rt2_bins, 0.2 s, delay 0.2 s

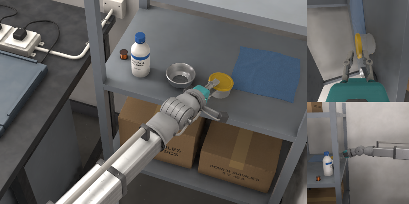R 458 -826 53, 43 -86 -29, -12 26 -96, 21. Camera -289 -269 1045, 59 -28 -76, -43 -90 1

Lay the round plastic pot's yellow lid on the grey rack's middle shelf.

0 128 128 128 128 128 128 226
